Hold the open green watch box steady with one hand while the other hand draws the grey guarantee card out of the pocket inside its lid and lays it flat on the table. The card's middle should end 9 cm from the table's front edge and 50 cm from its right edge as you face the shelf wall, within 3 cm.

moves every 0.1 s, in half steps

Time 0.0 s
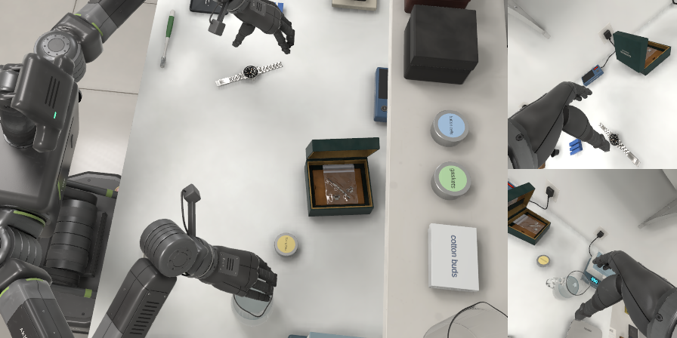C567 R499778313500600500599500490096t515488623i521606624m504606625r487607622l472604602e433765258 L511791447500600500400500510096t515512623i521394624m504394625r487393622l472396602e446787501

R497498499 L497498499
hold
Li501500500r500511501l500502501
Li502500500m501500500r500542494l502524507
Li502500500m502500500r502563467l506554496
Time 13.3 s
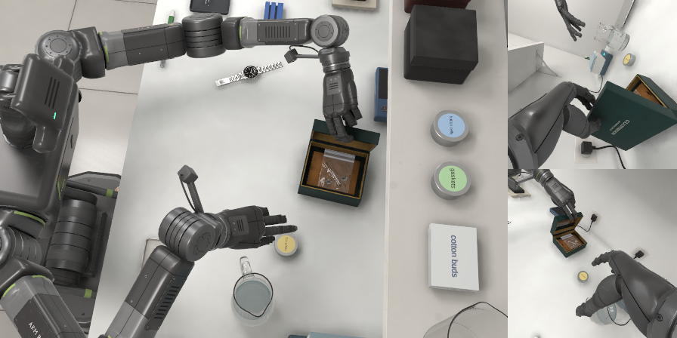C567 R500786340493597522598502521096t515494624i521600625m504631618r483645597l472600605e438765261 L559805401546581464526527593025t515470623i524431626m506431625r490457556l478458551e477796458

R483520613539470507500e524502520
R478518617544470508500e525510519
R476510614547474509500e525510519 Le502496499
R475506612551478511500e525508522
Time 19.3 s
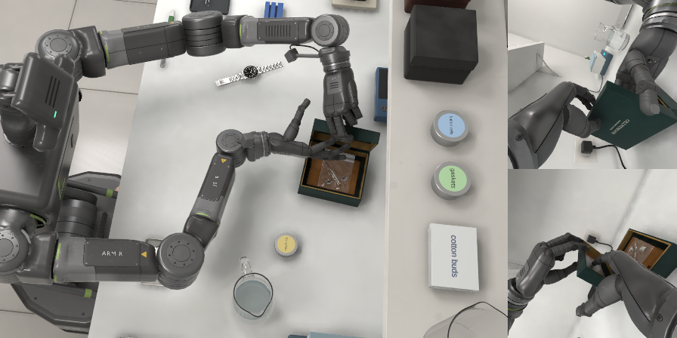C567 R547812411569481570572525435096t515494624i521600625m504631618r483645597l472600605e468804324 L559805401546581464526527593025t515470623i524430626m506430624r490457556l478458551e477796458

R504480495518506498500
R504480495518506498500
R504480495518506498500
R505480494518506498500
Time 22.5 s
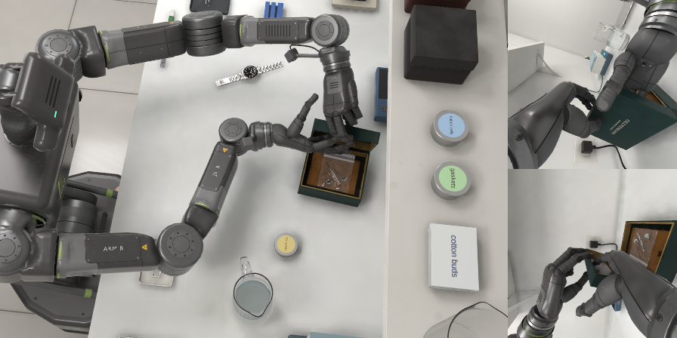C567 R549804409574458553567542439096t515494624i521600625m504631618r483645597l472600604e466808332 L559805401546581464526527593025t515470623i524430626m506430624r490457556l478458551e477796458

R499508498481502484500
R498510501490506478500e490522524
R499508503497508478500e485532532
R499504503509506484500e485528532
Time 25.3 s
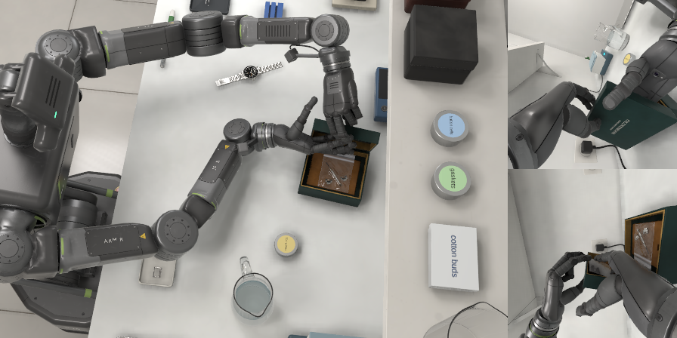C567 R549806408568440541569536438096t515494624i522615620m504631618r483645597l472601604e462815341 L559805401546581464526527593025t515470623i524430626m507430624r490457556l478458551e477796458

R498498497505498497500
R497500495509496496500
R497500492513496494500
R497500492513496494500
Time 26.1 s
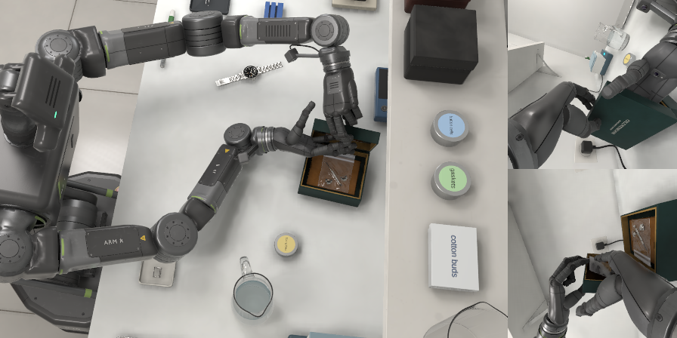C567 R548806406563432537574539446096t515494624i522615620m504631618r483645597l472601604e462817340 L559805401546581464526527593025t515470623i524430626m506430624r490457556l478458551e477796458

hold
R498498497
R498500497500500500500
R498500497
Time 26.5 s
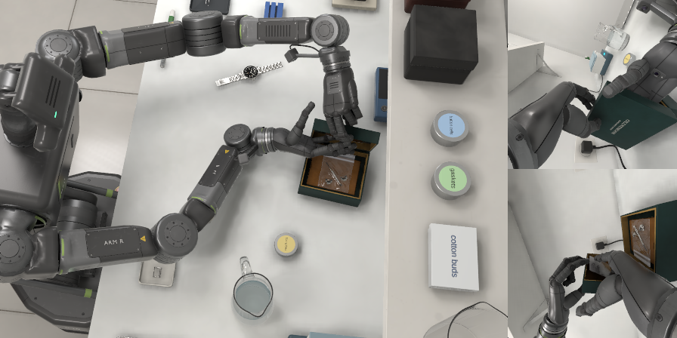C567 R548807406563432537574539446096t515494624i522615620m504631618r483645597l472601604e462817340 L559805401546581464526527593025t515470623i524430626m506430624r490457556l478458551e477796458

hold
R498498494498500501500
R499500496496500501500
R499500498493500500500
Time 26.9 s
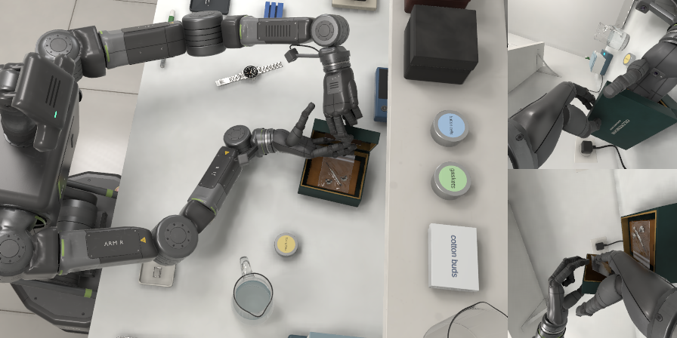C567 R548807406563433539574538445096t515494624i522615620m504631618r483645597l472600604e462817339 L559805401546581464526527593025t515470623i524430626m507430624r490457556l478458551e477796458

R498500501491500501500
R498500501491500501500
R499500498492500503500
R498500501492500503500
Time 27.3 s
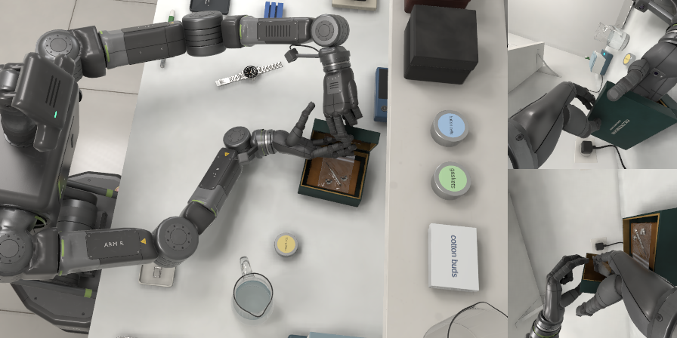C567 R548808406564436543574536443096t515494624i522615620m504631618r483645597l472600604e462817338 L559805401546581464526527593025t515470623i524430626m507430624r490457556l478458551e477796458

R498500501491500501500 Lt506491498i498510497m499501501
R497500499491500501500
R497500488
R495498479
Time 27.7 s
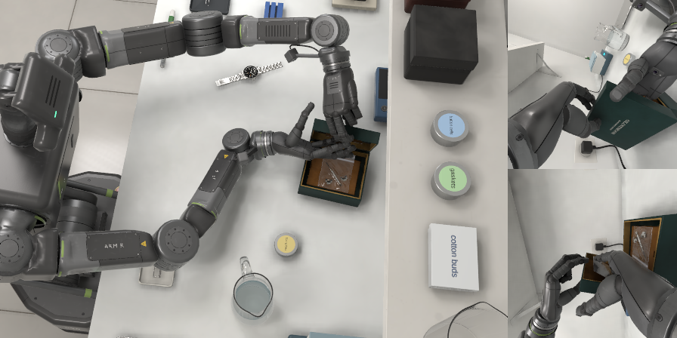C567 R548808406565439545573534441096t515494624i522615620m504631618r483645597l472600604e463817336 L559805401546581464526527593025t515470623i524430625m505430625r490457556l478458551e477796458

R495498475
R492498474500500500500
R485494467491496501500
R479488459483492504500
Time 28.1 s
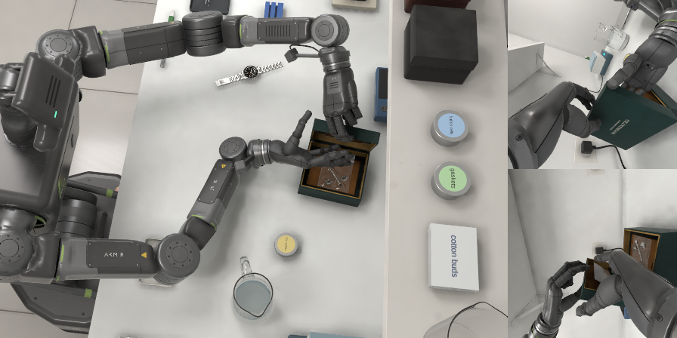C567 R546808400565442549574532441096t515494624i522615620m504631618r483645597l472600605e464817329 L559805401546581463526527593025t515470623i524430625m505430625r490457556l478458551e477796458

R476484454479490505500
R474482455479490505500
R473484458479490505500
R476484458481490504500
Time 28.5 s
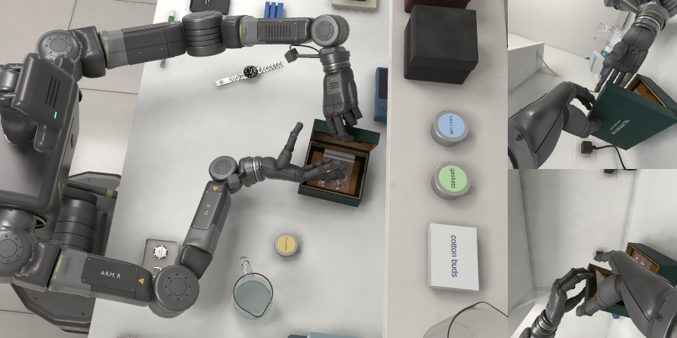C567 R541805392563452561577527442096t515494624i522615620m504631618r483645597l472600605e464813311 L559805401546581464526527593025t515470623i524430625m505430625r490457556l478458551e477796458

R484490472487494502500
hold
hold
hold
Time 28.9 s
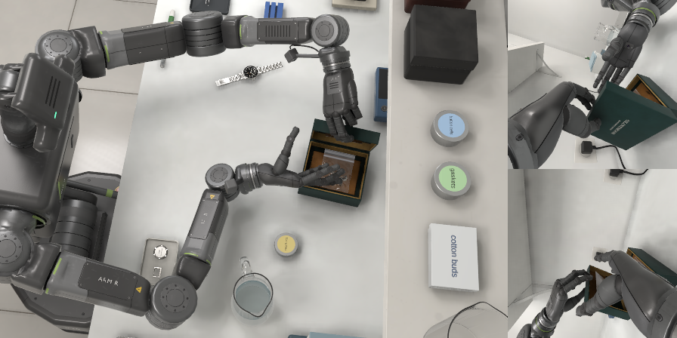C567 R539805390562455564578525442096t515494624i522615620m504631618r483645597l472600605e464811305 L559805401546581464526527593025t515470623i524430625m505430625r490457556l478458551e477796458

hold
Rm500499501
Rt500498500i498500500m500478507r500491508l500498501
Rt500496500i495495502m500441501r502453523l501483505
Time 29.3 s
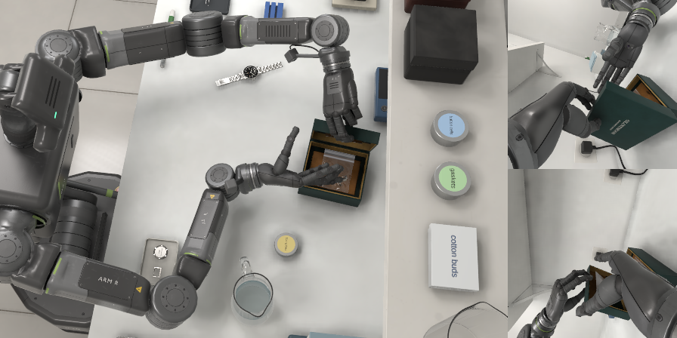C567 R540805390562455564578525442096t515493624i521614621m504616624r483638604l472598605e464811305 L559805401546581463526527593025t515470623i524430625m505430625r490457556l478458551e477796458

Rt500495499i494492503m502422471r505410505l506451496
Rt500496499i495492503m502441451r507413464l508442470
Rm503475459r506449450l504463452 Lt505492498i499511497m501501500
Rl501489463
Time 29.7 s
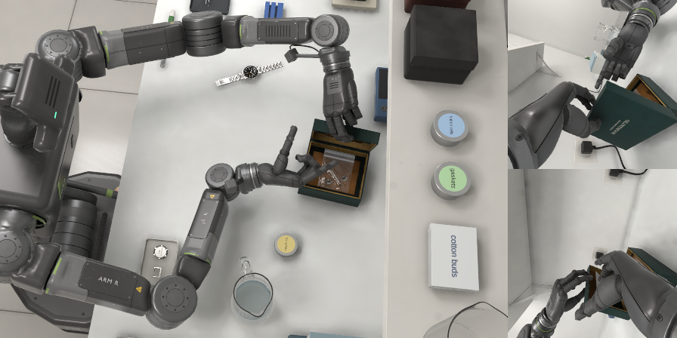C567 R540805390562455564578525442072t515488623i515606624m506544580r490542580l479537577e464811305 L559805401546581463526527593025t515470623i524430625m506430625r490457556l478458551e477796458

Rm500499494r500498490l500500486
Rr500500494l500501495
Rm500500499r500501497e507478503
Rr500500498e516450506
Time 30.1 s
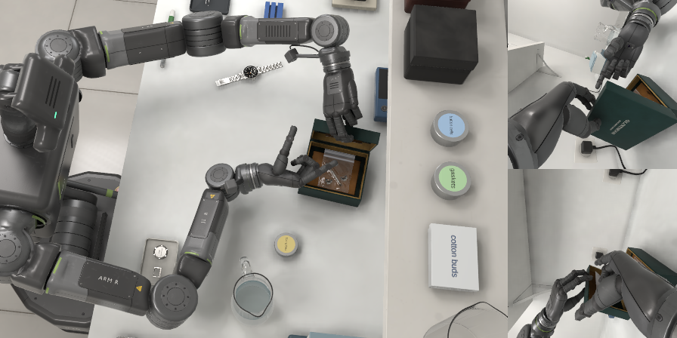C567 R540805390562455564578525442071t515488623i515606624m506543574r490541567l479539560e464810305 L559805401546581464526527593025t515470623i524430625m506430625r490457556l478458551e477796458

Rr500500499e521428512
Re518424519
Re514422524
R497498499e513426530
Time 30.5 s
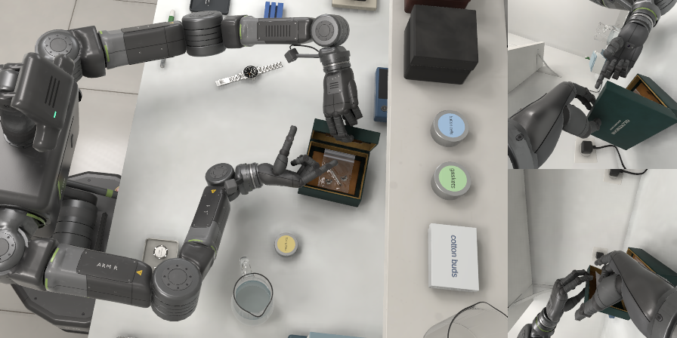C567 R539805390562455564578525442072t515488623i515606624m506544574r490540566l478539560e468795308 L559805401546581464526527593025t515470623i524430625m506430625r490457556l478458551e477796458

Re509428535
Re507430542
Re502432545
R499498498e499452534
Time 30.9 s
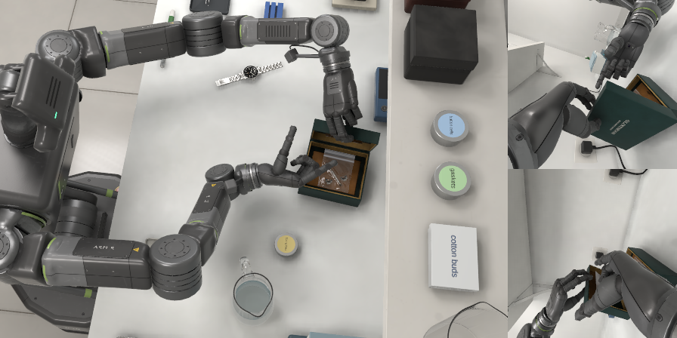C567 R539805390562455564578524442072t515488623i515606624m506544574r490540566l478539560e469780316 L559805401546581463526527593025t515470623i524430625m506430625r490457556l478458551e477796458

Re498478518
hold
hold
hold
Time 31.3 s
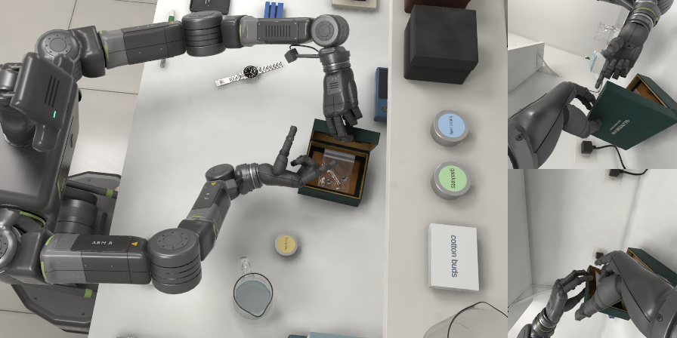C567 R539805389562455564577525442072t515488623i515606624m506544574r490540566l478539560e469777318 L559805401546581463526527593025t515470623i524430625m506429625r490457556l478458551e477796458

hold
R508502494489492502500e499498481
R518504490477486506500t500508502i500492502m500500499r500500499l500500499e497496461
R523506484468484507500t500502501i500498501m500500501r499500500l501500500e495494450
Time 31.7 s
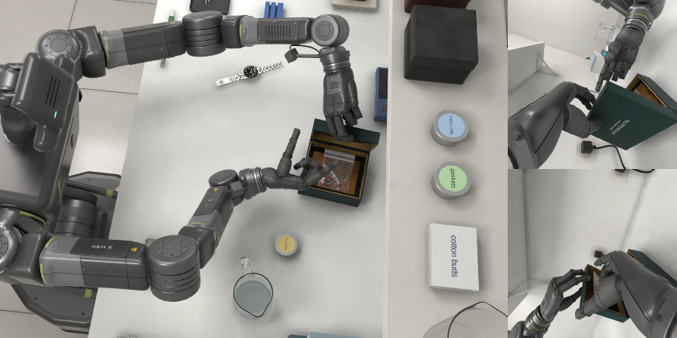C567 R542806389559463572580521444065t515492624i515601625m506544574r490540566l478539559e469777315 L559805401546581463526527593025t515470623i524430625m506429625r490457556l478458551e477796458

R523506487468484507500t500509502i500492502m500500499r500500499e493492454
R524506489468484507500t500499500i500501500m500500501r500500501e492492460
R523506491468484507500e492494464
R523504494468484507500e493494468
